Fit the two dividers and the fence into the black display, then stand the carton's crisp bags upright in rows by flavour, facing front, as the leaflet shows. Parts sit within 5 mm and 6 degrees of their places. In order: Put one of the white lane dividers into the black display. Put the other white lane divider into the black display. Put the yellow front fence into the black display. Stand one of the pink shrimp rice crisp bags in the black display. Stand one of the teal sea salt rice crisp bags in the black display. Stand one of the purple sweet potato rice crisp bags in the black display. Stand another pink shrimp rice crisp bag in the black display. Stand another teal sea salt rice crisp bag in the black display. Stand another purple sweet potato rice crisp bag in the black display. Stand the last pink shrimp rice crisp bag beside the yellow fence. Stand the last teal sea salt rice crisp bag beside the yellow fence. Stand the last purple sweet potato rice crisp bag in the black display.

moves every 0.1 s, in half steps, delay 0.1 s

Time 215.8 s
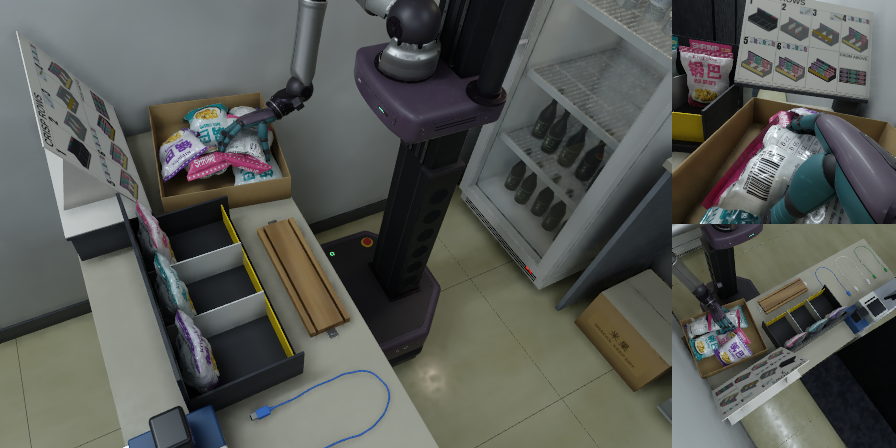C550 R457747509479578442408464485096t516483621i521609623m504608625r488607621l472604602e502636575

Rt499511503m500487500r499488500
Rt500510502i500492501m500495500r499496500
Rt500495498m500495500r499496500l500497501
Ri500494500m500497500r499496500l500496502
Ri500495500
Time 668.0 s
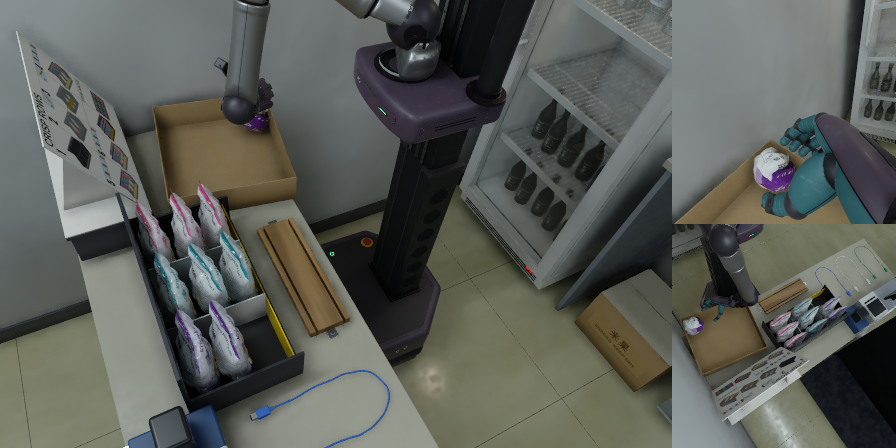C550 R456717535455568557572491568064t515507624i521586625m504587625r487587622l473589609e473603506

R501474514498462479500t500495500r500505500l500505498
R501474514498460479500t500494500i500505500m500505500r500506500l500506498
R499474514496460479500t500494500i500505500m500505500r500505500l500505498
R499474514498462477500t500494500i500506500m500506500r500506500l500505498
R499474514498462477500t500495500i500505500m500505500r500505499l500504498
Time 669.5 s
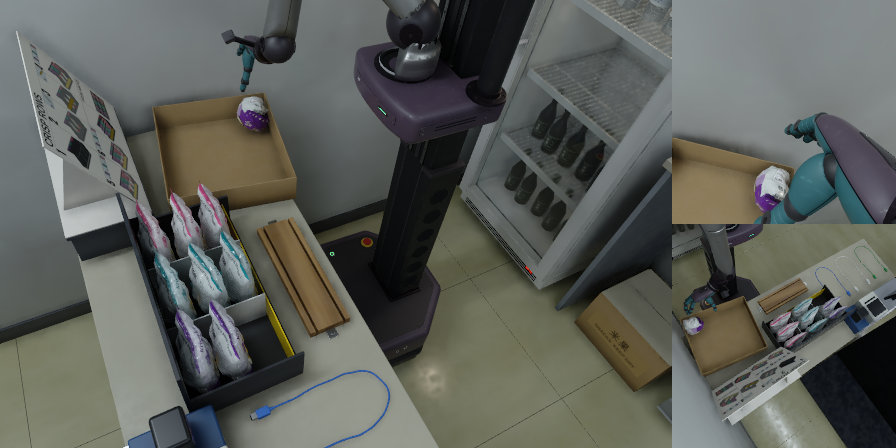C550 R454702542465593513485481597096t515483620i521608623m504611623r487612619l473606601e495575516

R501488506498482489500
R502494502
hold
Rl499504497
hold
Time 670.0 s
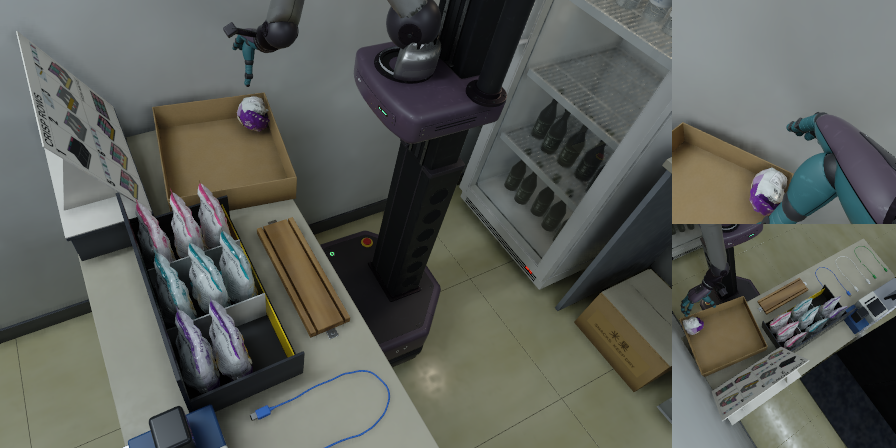C550 R454700543470595507471484594096t515480619i521612621m504614621r487615617l473608599e501571517

hold
R511510498503486496500t500503501i500497500r500497502l499500500
R517520495505472495500t500509503i500491504m500498501r500493504l499497502
R524528492508460491500t500505503i500496502m500495503r500495503
R526532491506456491500i500497501m500490504r500495503l500496502e483520538
R526534489506456491500t500501502m500496503r500496502e484524542
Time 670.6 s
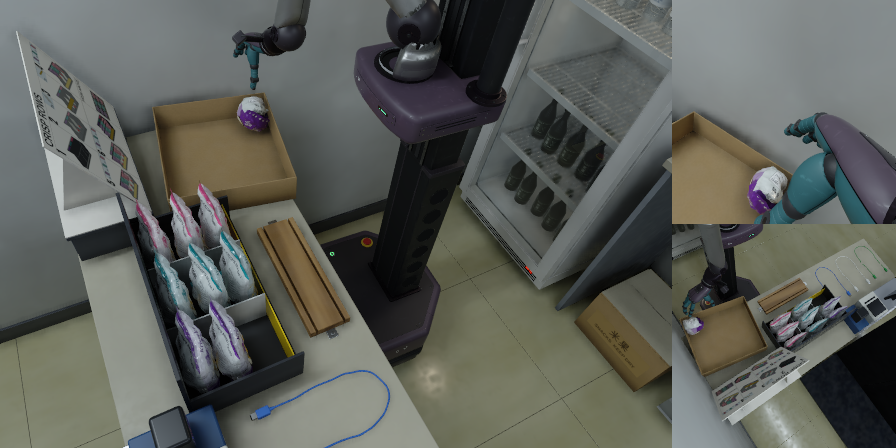C550 R457703542473596506455482588096t515485621i521606624m504611622r487609620l472604602e499572519

R526534491506456491500t500508503i500495501m500496502r500495501l500497502e484526544
R526534491506456491500t500506502m500497501r500495500l499500500
R526532491506456491500t500505502i500498500m500490501r500495500l499498501
R526532489506456491500m500494500r500495500
R526532489508456491500t500506500i501497498m500495500r500495500l500497502
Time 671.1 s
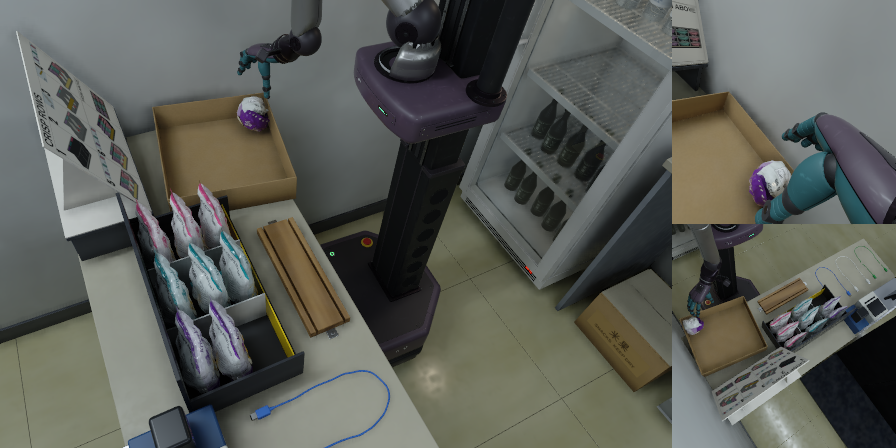C550 R462711540479598502428483567092t515491624i520596627m504601625r487602621l472599605e496578527

R526532489508456491500t500505500m500495500r500495500
R526532489506456491500t500510500i500496498r500495500l500494503
R526534489506456491500t500505500i500499499m500495500r500495500
R526534489506456491500t500505500i500495500m500495500r500495500l500495502
R526534489506456491500t500505500i500495500m500495500r500495500
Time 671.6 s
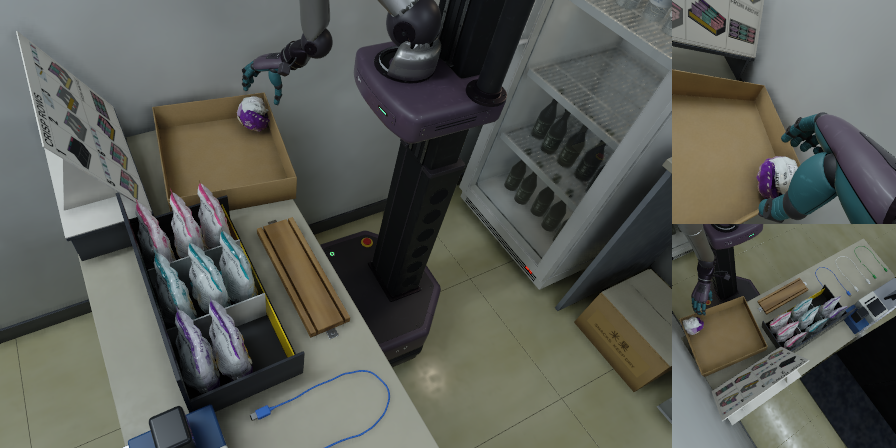C550 R467718537485599501409486539077t515501624i521592625m504594625r487594621l472593608e493584534

R526532489506456491500i500494500m500490500r500495500l500494501
R526532489508456491500t500505500i500495500m500495500r500495500
R526532489508456491500t500510500i500494500m500495500r500495500l500496500
R526532489508456491500t500504500i500495500m500495500r500495500l500496500
R526534489506456491500t500509500i500495500r500490500l500495500
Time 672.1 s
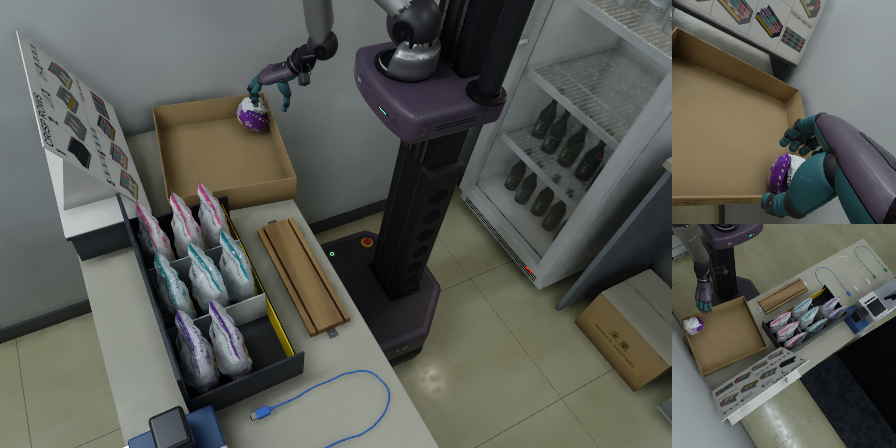C550 R473725534491600503401491507059t515510624i521583625m504585625r487586621l473585609e490590540

R526534489506456489500t500504500i500495500m500495500r500495500
R524538490506456489500i500495500m500495500r500495500l500496500
R520542491505464493500t500503500i500495500m500495500r500495500l500496500
R518548493505472495500t500504500i500496500m500495500l500496500
R511550494503484496500t500504500i500497500m500496500r500495500l500497500
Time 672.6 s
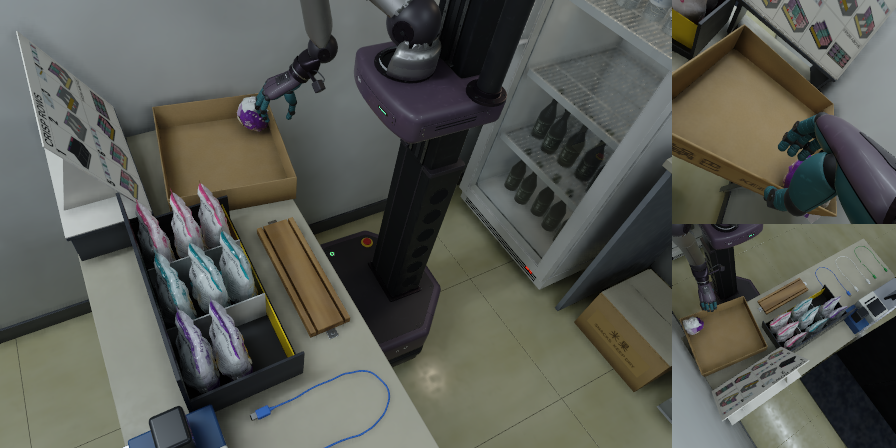C550 R478734532497600506403498476046t515516624i521576625m504577625r487577622l473578609e487596542

R507550497t500504500i500498500m500496500l500498500
R504548499t500507499i500496499e483554517
R502548498500498500500t501516497i500491499m500496499r500499500l500499500
R502546498t500504500i500498500m500498500l500499500
R502540500t500497501i500502501m501500500
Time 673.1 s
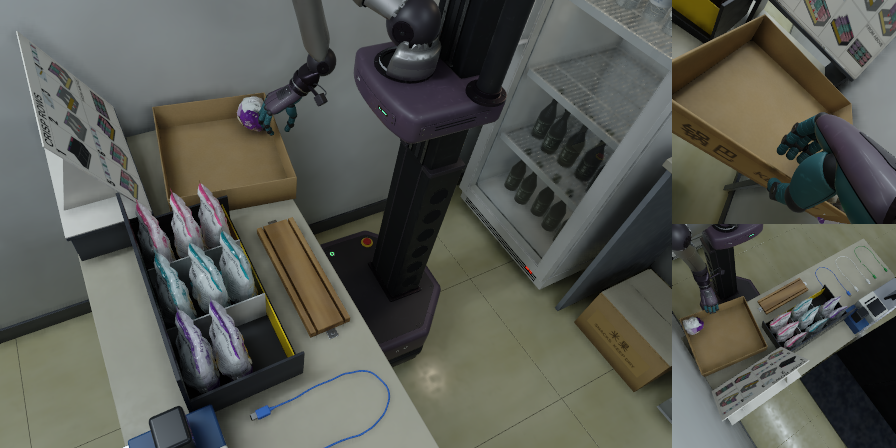C550 R479745532498600506405500470027t515528623i521568624m504571625r487573622l473576609e482607545

R502526500i500505501m500501501
R502512500m500501500
R502504498
Rt500506500i500495500m500494500r500495500l500495500
Rt500506500m500495500
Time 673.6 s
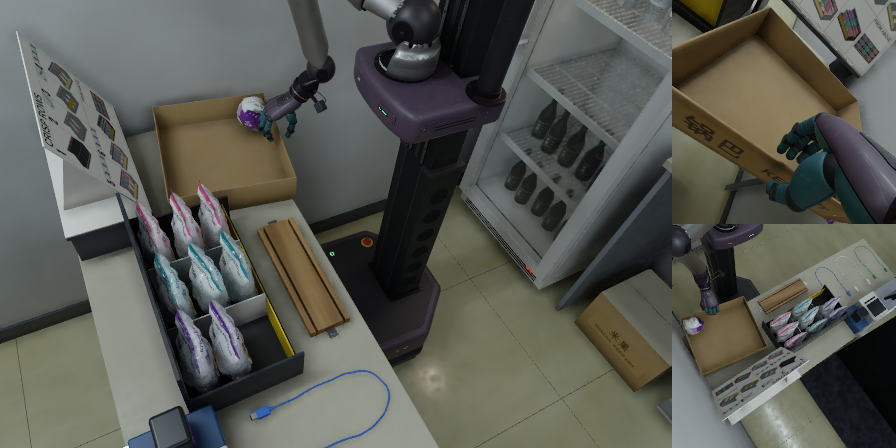C550 R479749532498600506405500470035t515522625i521572626m504572625r487573621l473575609e481614546

Rt500506500i500494500m500495500r500495500l500495500
Rt500505500i500494500m500495500r500495500l500495500
Rt500505500i500494500m500495500r500495500l500495500
Ri500494500m500495500r500495500l500495500
Rt500505500i500494500m500495500r500495500l500495500
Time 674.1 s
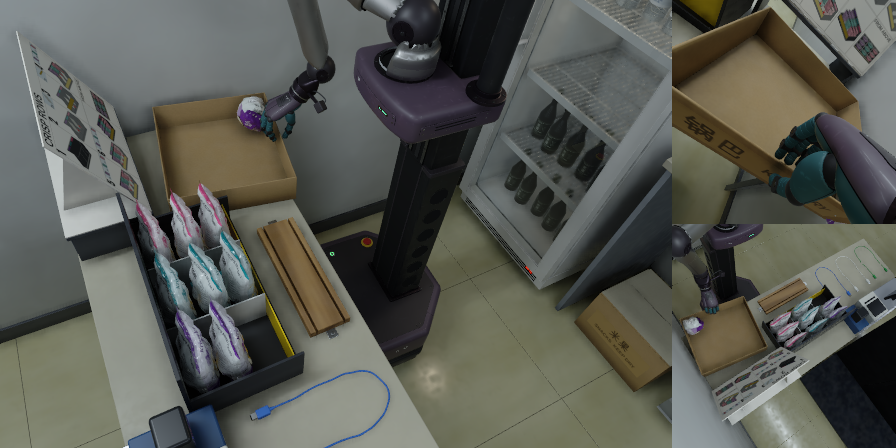C550 R479749532498600506405500470017t515531625i521563626m504563625r487565622l472567609e481614546

Rt500505500i500494500m500495500r500495500l500495500
Rt500505500i500494500m500495500r500495500l500495500
Rt500505500i500494500m500494500r500495500l500494500
Rt500505500i500494500m500494500r500495500l500494500
Rt500505500i500496500m500494500r500495500l500494500
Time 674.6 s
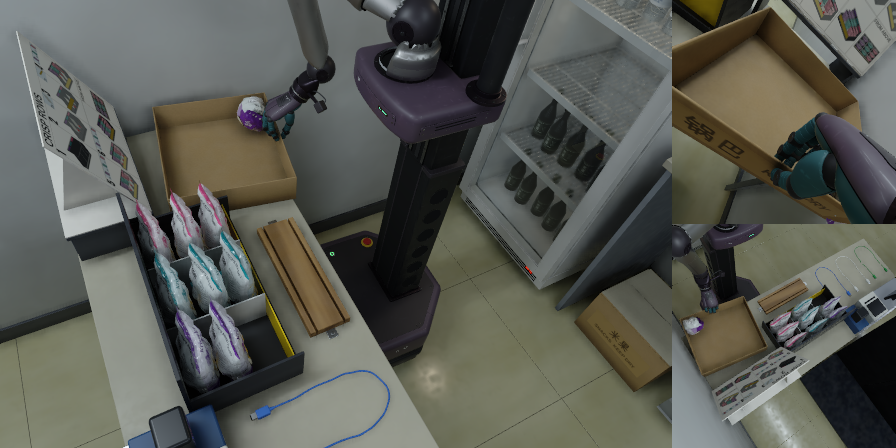C550 R479749532498600506405500470003t515537625i521555626m504556626r487557622l472559609e481614546

Rt500507498i500494498m500498499r500492500l500492500
Rt502520491i499488494m500496496r500493500
Rt504532483i498482491m501493494r501495498
Rt504535481i498482491m501492496r502493497
Ri497481491l501498499
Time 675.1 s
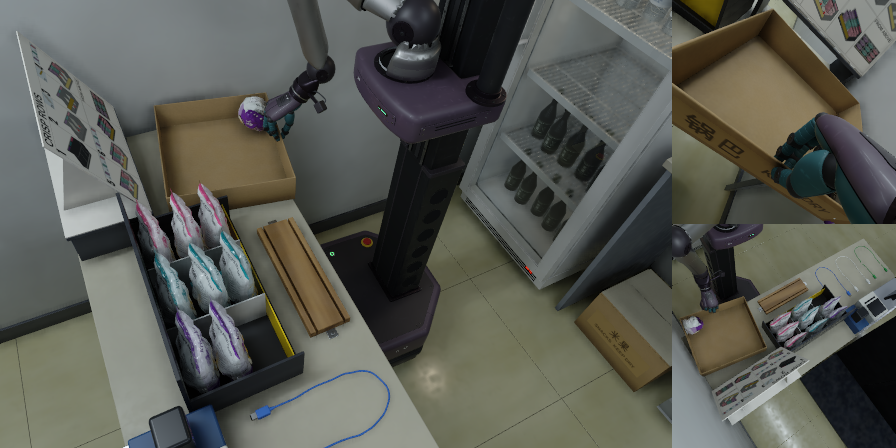C550 R479749532498600507405500470000t516539624i523552626m504553624r487552622l472550610e480614546

Rr501495498
Rr501494497
hold
hold
hold
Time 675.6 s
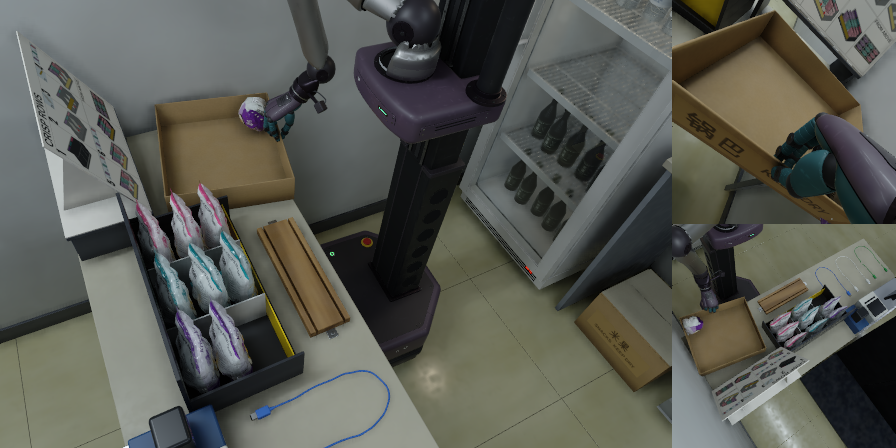C550 R479749532498600507405500470000t516540624i523552626m505553625r488552622l473549609e480614546

hold
hold
hold
hold
hold
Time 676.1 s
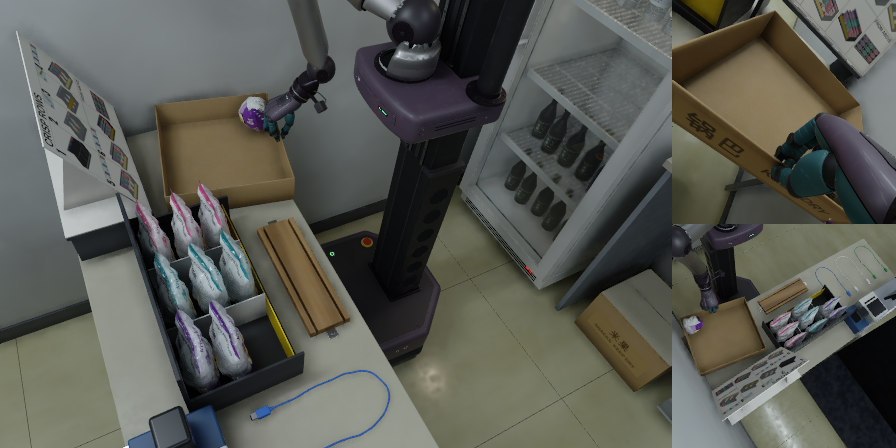C550 R479749532498600507405500470000t516540624i523552626m505553625r488552622l473549609e480614546

hold
hold
hold
hold
hold
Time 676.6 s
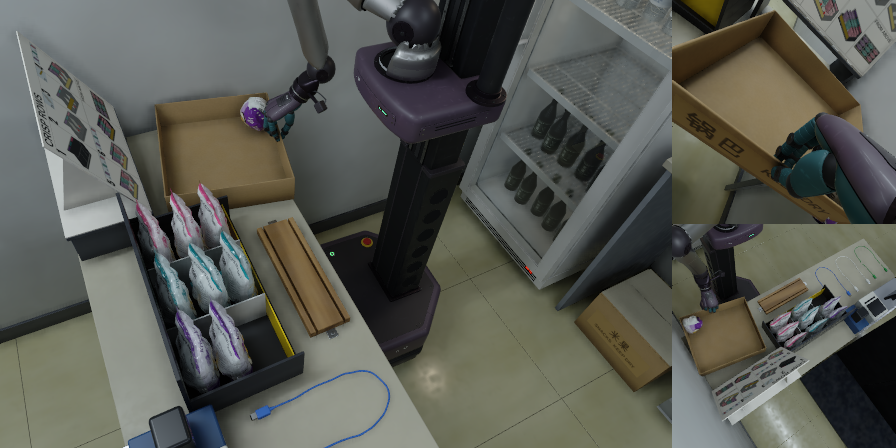C550 R479749532498600507405500470000t516540624i523552626m505553625r488552622l473549609e480614546

hold
hold
Ri496480490r501494497
hold
hold
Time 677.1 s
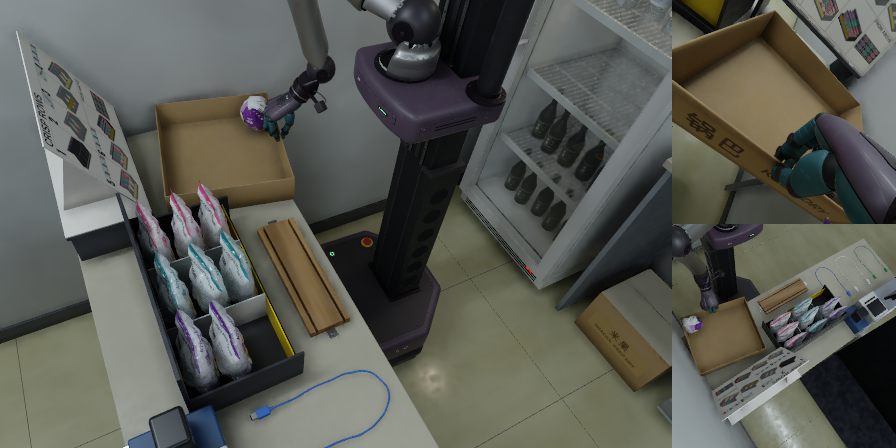C550 R479749532498600507405500470000t516539624i523552626m505553625r488552622l473549609e480614546

hold
hold
hold
hold
hold
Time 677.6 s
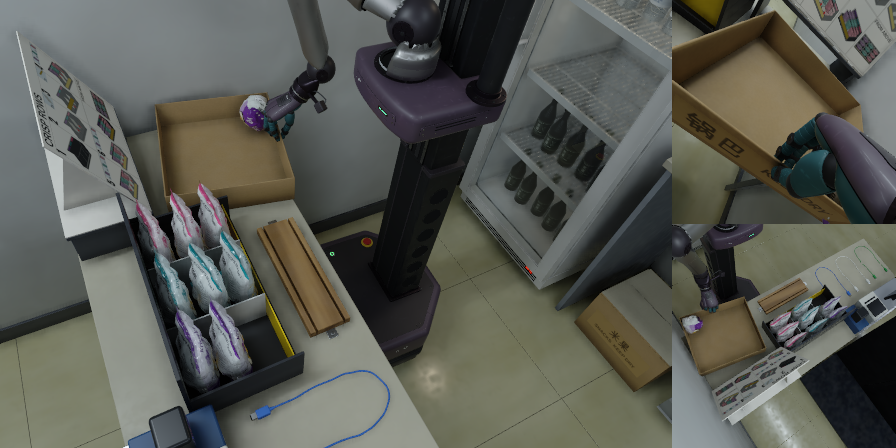C550 R479749532498600507405500470000t516539624i522552626m505552625r488552622l473549609e480614546

hold
hold
hold
hold
hold
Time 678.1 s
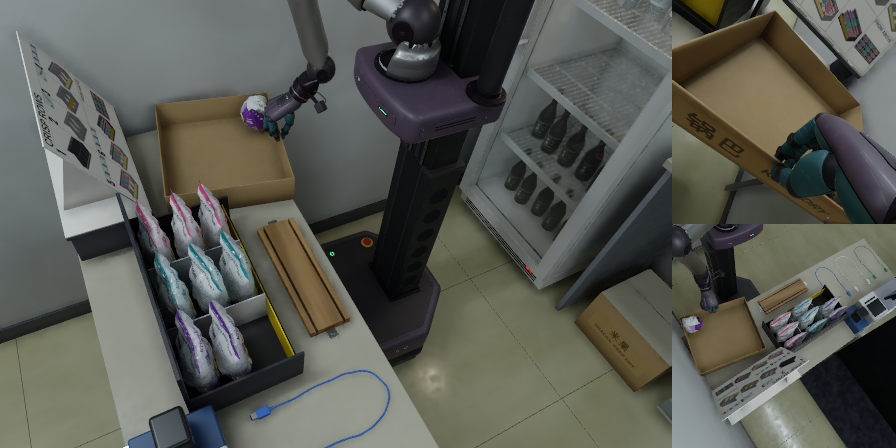C550 R479749532498600507405500470000t516539624i522552626m505553625r488552622l473549609e480614546

hold
Rt504534482m500494497r501493496
hold
hold
hold
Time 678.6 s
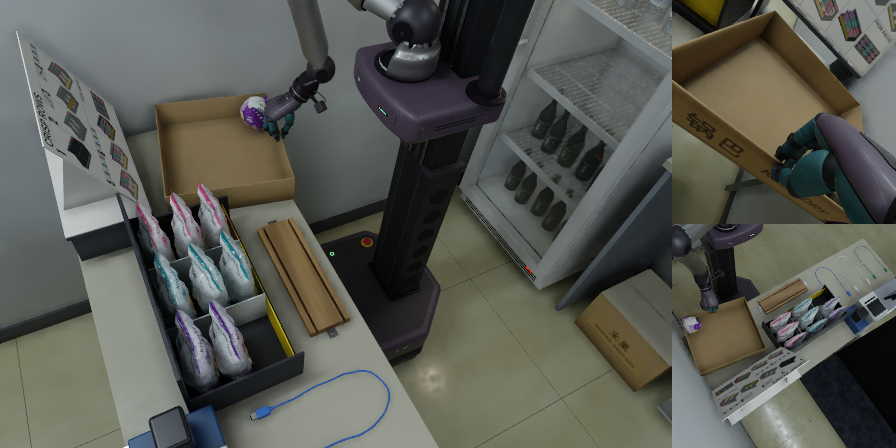C550 R479749532498600507405500470000t516539624i522552626m505553625r488552621l473549609e480614546

hold
hold
hold
hold
Ri497480490r500494497
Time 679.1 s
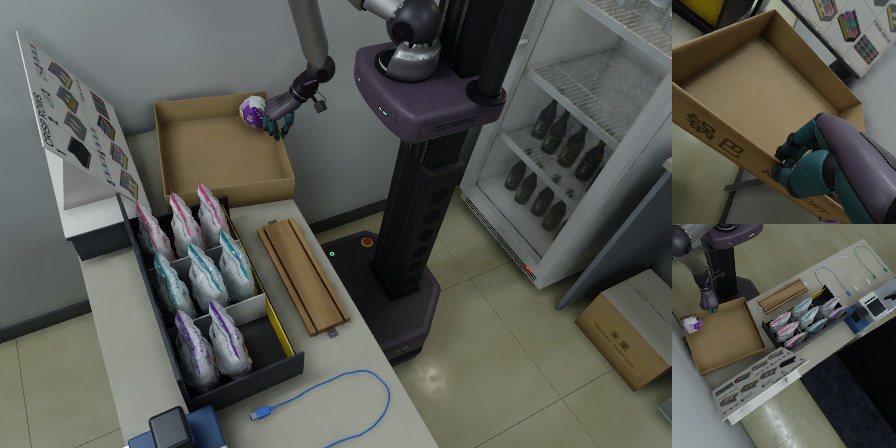C550 R479749532498600507405500470000t516539624i522552626m505552625r488552621l473549609e481614546

hold
hold
hold
hold
hold
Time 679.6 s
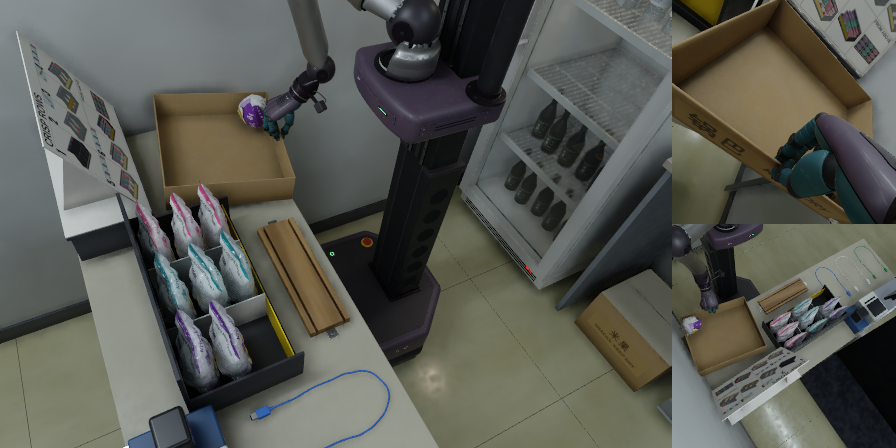C550 R479749532498600506405500470000t516539624i520552625m504552624r487551621l473548609e481614546

Ri499481491m500495498
hold
hold
hold
hold
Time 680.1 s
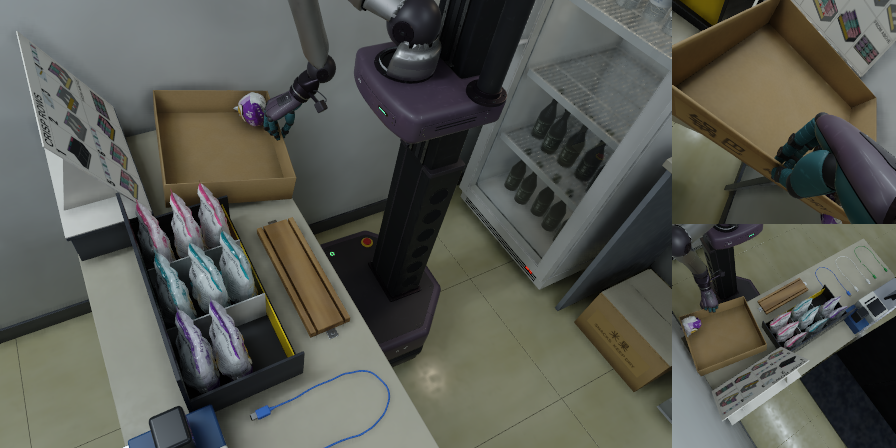C550 R479749532498600507405500470000t516539624i521552625m504552624r487551621l473549609e481613546

hold
hold
Rt504534482m500493496r501497499
hold
hold
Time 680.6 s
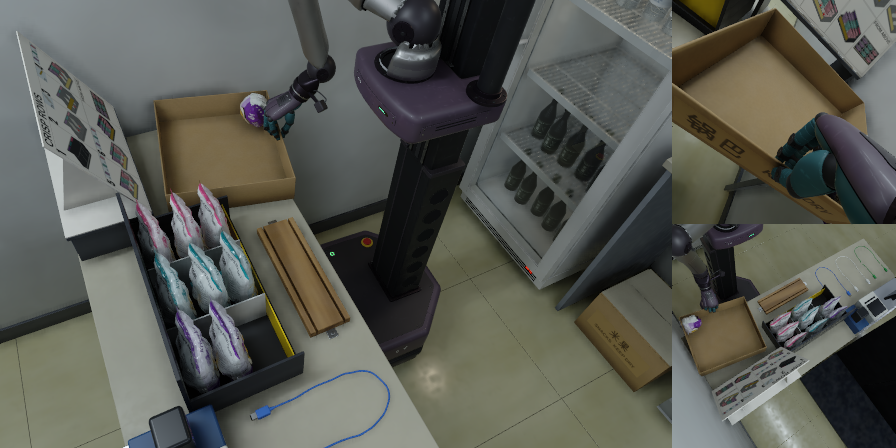C550 R479748532498600507405500470000t515539624i521552625m504552624r487551621l473549609e481613546

R502496500
R500478498
R500458500
R500452500
R490456500500498500500
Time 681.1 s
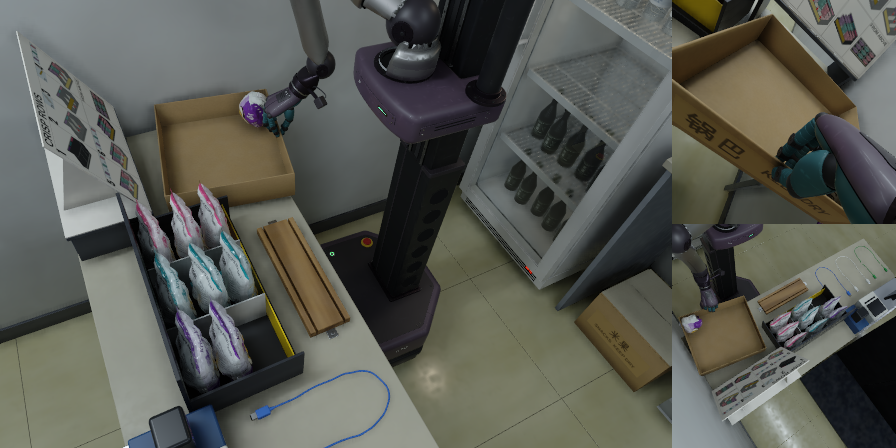C550 R479745532498600507405500470000t515539624i521552626m503552624r487552622l473549609e482610545

R479462502500492500500
R467472502500488502500
R459484503500486502500
R455494502500484500500
R455498504500484500500
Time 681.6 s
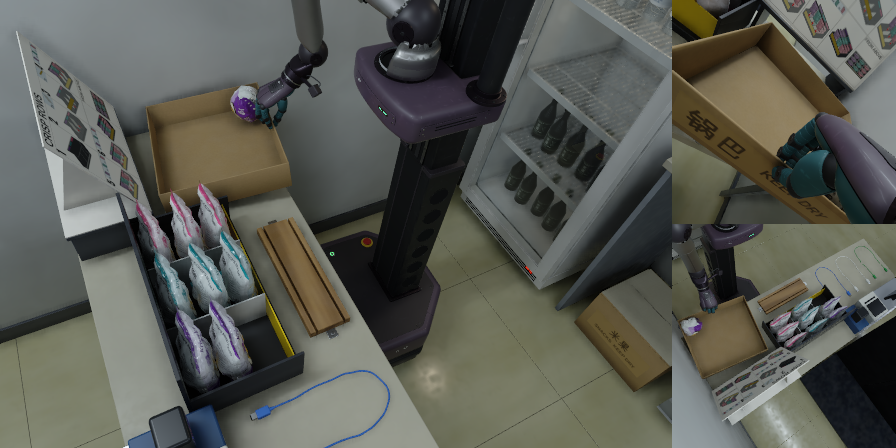C550 R474739532497600506407500464000t515540624i521552626m503553625r487552622l473548609e485601543

R461506503500486500500
R469514502500488500500
R480522500
R490526500500496502500t504532484i499479490r501495498
R498528500
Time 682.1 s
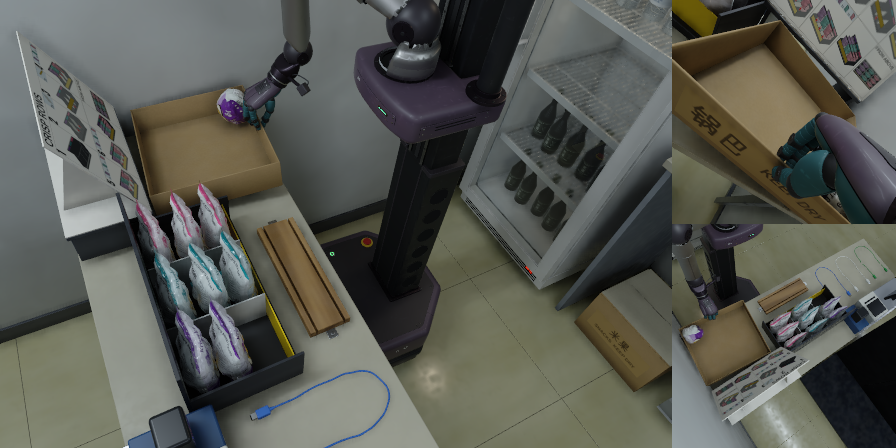C550 R465741533497600506411500455000t516540624i520553626m503553625r488552621l473548609e484602543

R500528500
R502522498
hold
hold
hold
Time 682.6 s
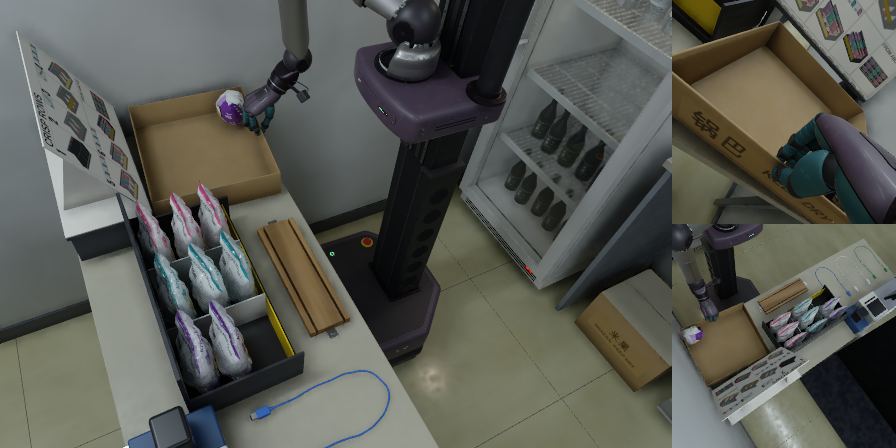C550 R465746533496600506411500454000t515540624i520553626m503552624r488551621l473548609e482607544

hold
hold
hold
hold
R502500502
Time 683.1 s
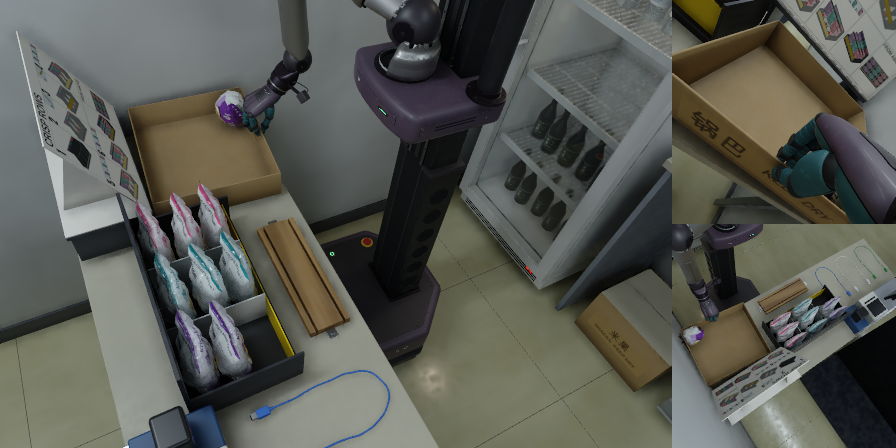C550 R465746532496600506411500454000t515539624i520552626m503552624r488551621l473549609e482608544

hold
Rt504534482i499481491r500497499
hold
hold
hold
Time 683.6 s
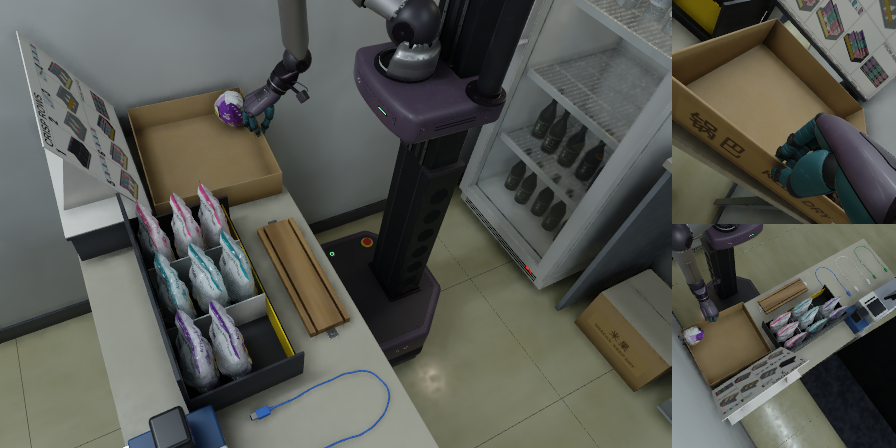C550 R465746533497600506411500454000t516539624i522552626m503552624r487551622l473549609e482608544

Rr501495498
hold
R502500500500500500500
hold
hold
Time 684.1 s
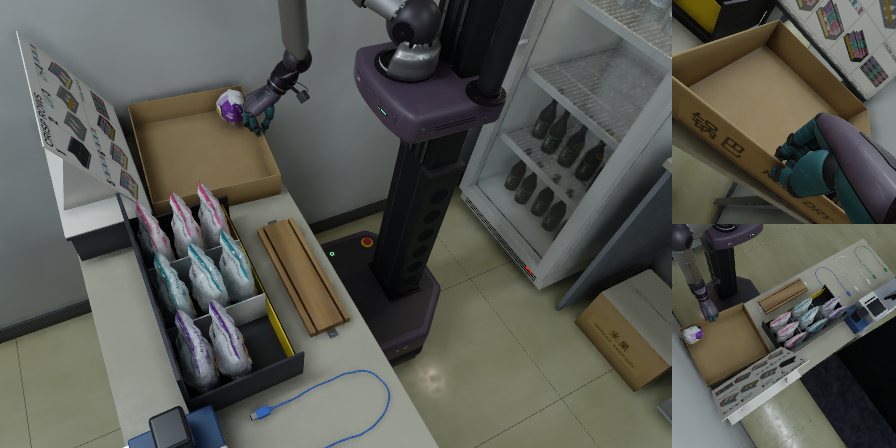C550 R465746533497600506411500454000t517539624i523552626m503552624r488550621l473549609e482608544

Ri496480490
hold
hold
hold
R502498498
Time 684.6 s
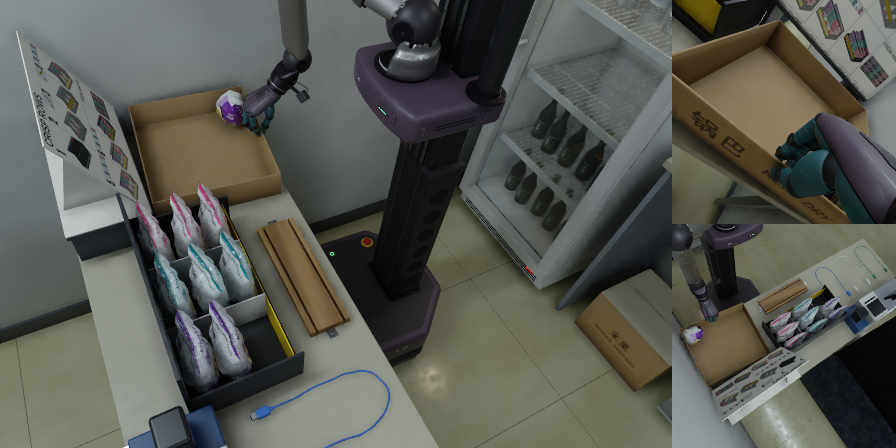C550 R465746533497600506411500454000t517539624i523552626m503552624r488550621l473549609e482608544

hold
hold
hold
hold
R500500500t502534482i497479489m501492496r501495498
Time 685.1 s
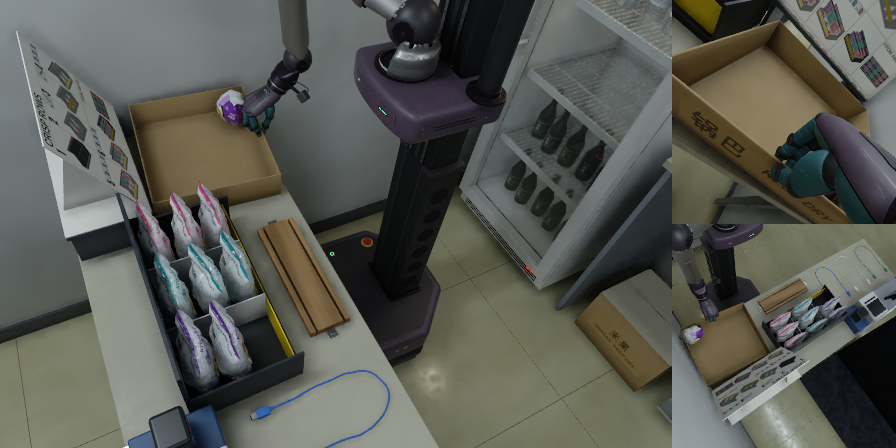C550 R465746533497600506411500454000t517539624i523552626m503551624r488550621l473549609e482607544

hold
hold
Ri499480491l501500500
hold
hold
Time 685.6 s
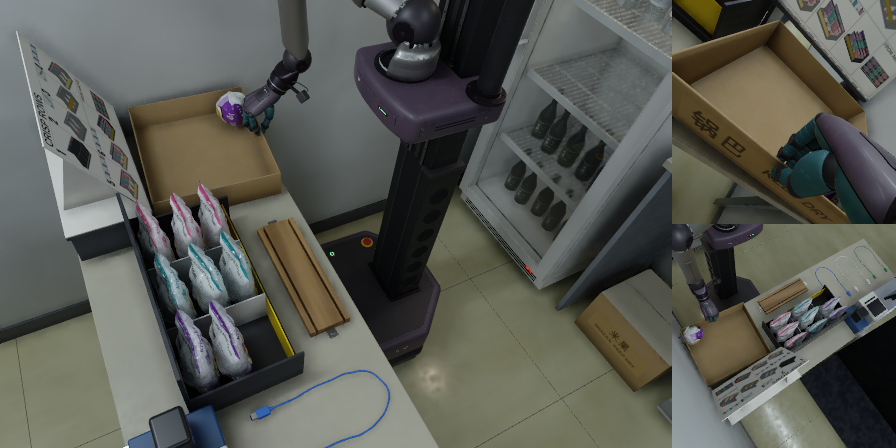C550 R465746533497600506411500454000t516539624i520552626m503552624r488550622l473549609e482608544

hold
hold
hold
hold
hold
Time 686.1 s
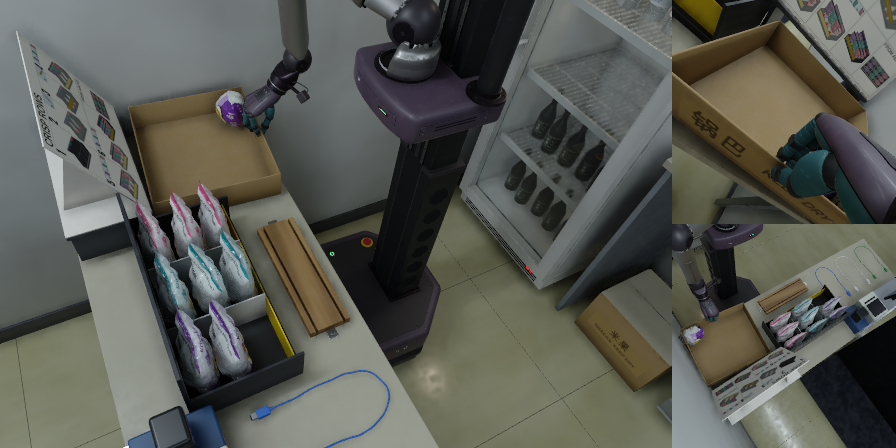C550 R465746532497600506411500454000t516539624i520552626m503552624r488550622l473549609e482608544

hold
hold
hold
hold
hold
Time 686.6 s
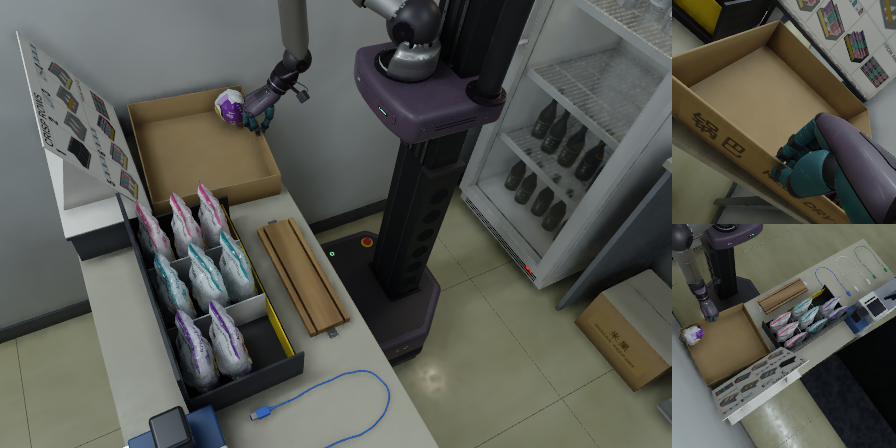C550 R465746533497600506411500454000t516539624i520552626m503551624r488550622l473549609e482608544

hold
Rt503533483i499479490m502491495r501494497l499500500
hold
hold
hold
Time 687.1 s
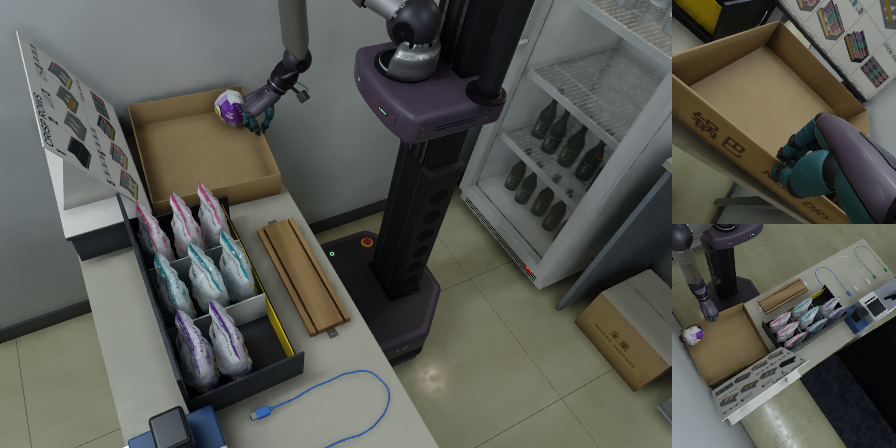C550 R465746533497600506411500454000t516539624i520552626m504551624r488550621l473549609e482608544

hold
hold
hold
hold
hold
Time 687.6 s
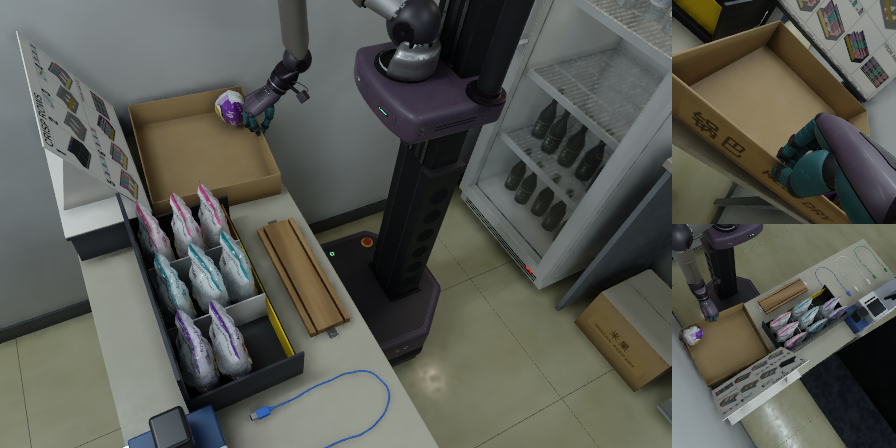C550 R465746533497600506411500454000t516539624i520552626m504551624r488550621l472549609e482608544

Ri499480490l501499500
hold
Rt501526488i499484493m501494496r501495498
Rt500509497i499495498m500498499r500498499l499500500
Rt500499500i499501500m500501500r500501500l499502500
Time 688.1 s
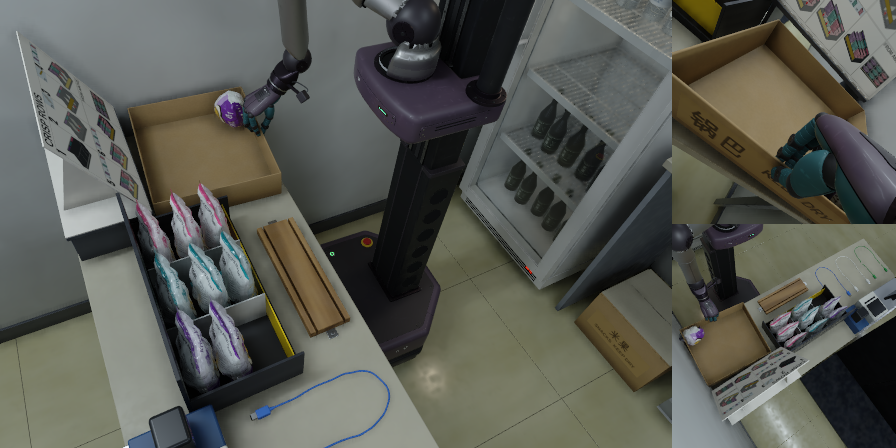C550 R465746533497600506411500454000t516539624i519552626m504552624r488550622l473549609e482608544

Rt500497500i501503500m499503500r500503500l500503500
Rt500496500i500505500m500505500r500505500l500505500
Rt499484499i500518499m500514500r500521501l500522500
Rt499471499i501529499m500525501r500530500l499529500
R502500498t499475500i501524500l500529500
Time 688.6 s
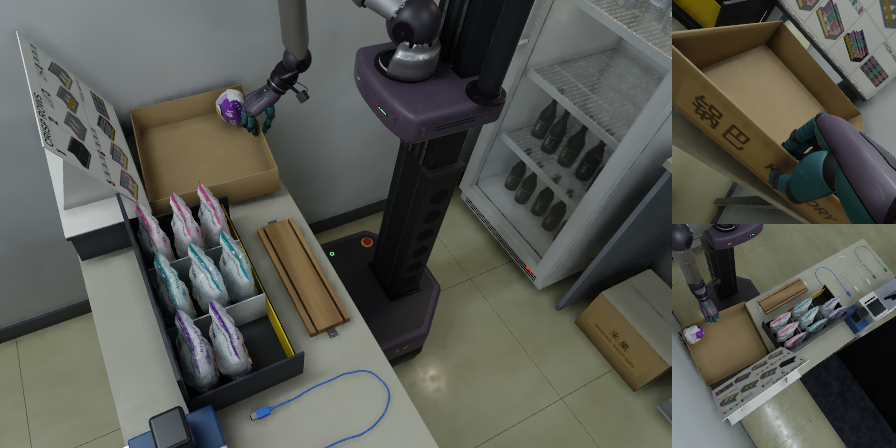C550 R465746533497600506411500454018t516529624i520563626m504561624r488563622l472562610e482608544

Rt499485500i501515500m500517501l500515500
Rt499496500m500509500r500506500l501506499
Rl501503499
hold
Rm500501500
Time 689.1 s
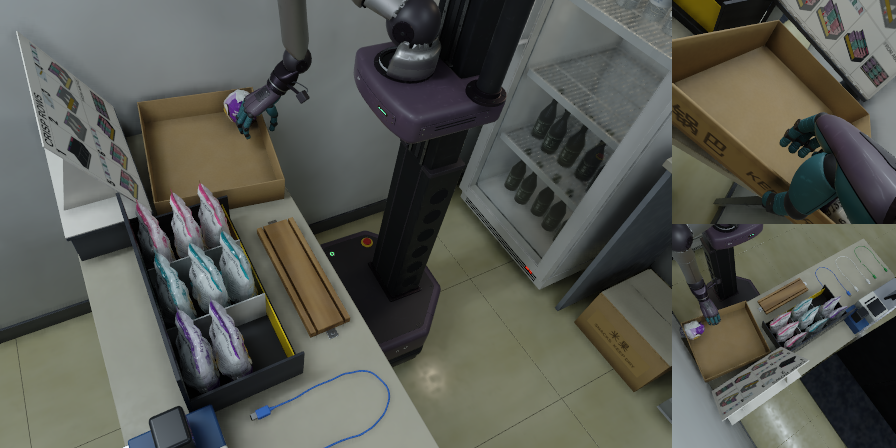C550 R465747533497600506411500454060t515509624i521584625m504584625r488584622l472585609e482608544

hold
hold
hold
R502494500t500499500i500502500m500502500r500502500l500500501
R502474500
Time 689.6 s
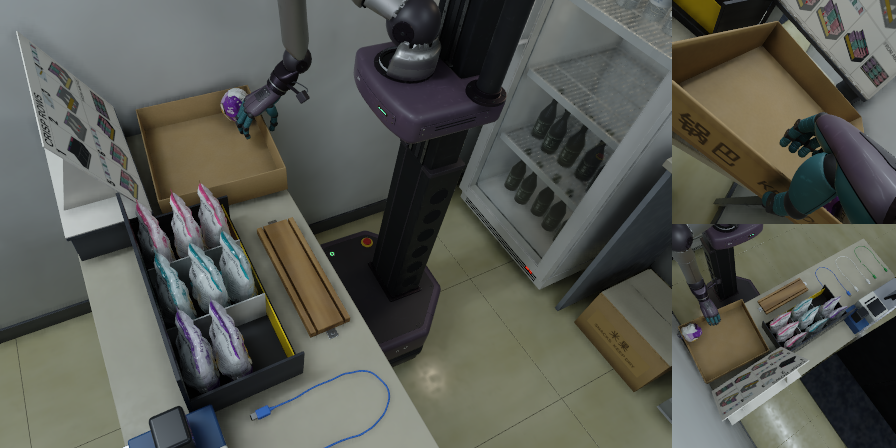C550 R465747533497600506411500454060t515509624i521584625m504584625r488584622l472587609e482608544

R502450500t500498500i500503500m500503500r500503500l500503500
R502432500t500498500
R502424498t500496500i500503500m500503500r500503500l500504499
R504422499
R504422499t500494500i500505500m500505500r500506500l500504498
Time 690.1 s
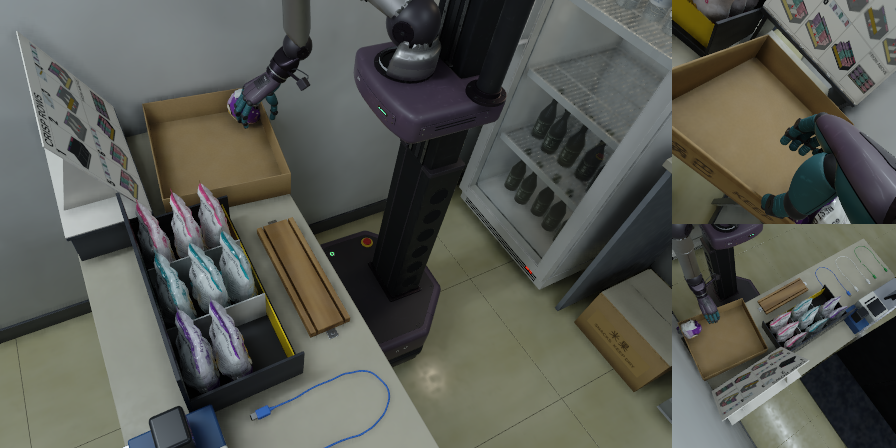C550 R465735533496600506411500454067t515506624i521588625m504588625r488588622l472590609e486598542

R507416495t500494500i500506500m500506500r500506499l500505498
R509410494
R514404488t500489500i500507501m500511500r500510500l499510496
R517400487t500494500i500505500m500506500r500506500l500506497
R519398483t501487497i500514496m500515498r500513498l500510495
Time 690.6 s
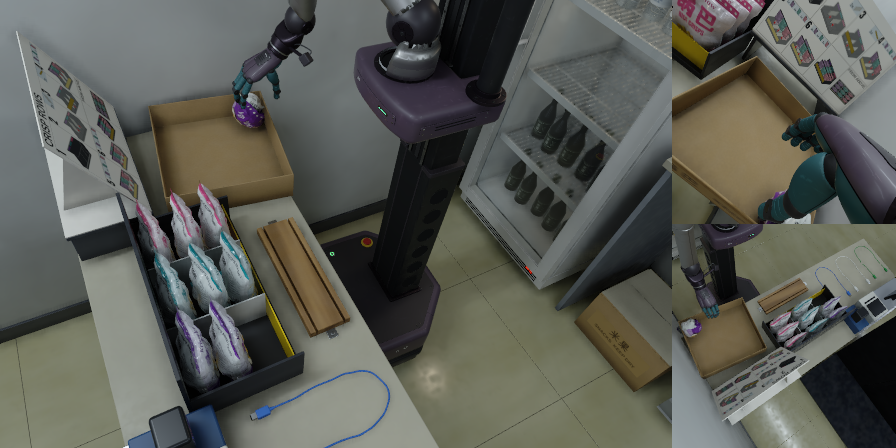C550 R466716532496600506411500454088t515495625i521598626m504598625r488598622l472597606e498580536

R519402483t501495499i500507498m500507500r500507500l500506497
R517418485t500487494i500515494m500513496r500513496l499513492
R514438490i500514493
R507464495i500508495
R504484499t497497498i500503498
